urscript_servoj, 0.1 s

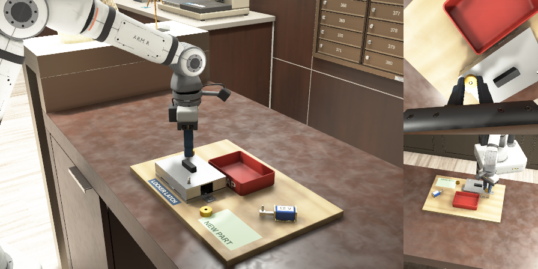R joints 24 21 97 0 62 31, 535 -216 72, -1 0 -100, -82 -57 1, 22. Torso joints 370. Camera -272 -832 560, 74 53 -40, 57 -82 -2
servoj([0.4263, 0.3719, 1.6997, -0.0021, 1.0785, 0.5354])
rq_move(204)
set_torso([0.370])

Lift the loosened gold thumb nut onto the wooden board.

servoj([0.4243, 0.3719, 1.6950, -0.0070, 1.0813, 0.0249])
rq_move(254)
